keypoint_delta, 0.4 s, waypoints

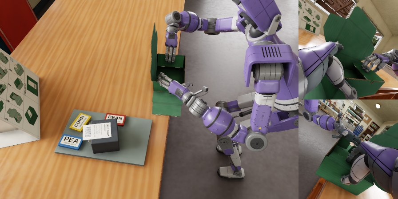R 142 926 1176, -4 94 -33, -10 -33 -94, 46, tips 15 16 125, 21 75 125, 4 79 125, -12 75 122. L 153 918 1008, 3 27 96, 95 31 -11, 96, tips 15 36 106, 21 -130 107, 4 -131 108, -13 -131 104. Base. Camera 1737, 1 73 68, 100 -2 0

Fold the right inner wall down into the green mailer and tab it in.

R498512478505497539506526558t500508499i500494499m500496499r500495500 L498502501503499498502503500t500500500i500499500m500501500r495501501 B500500500
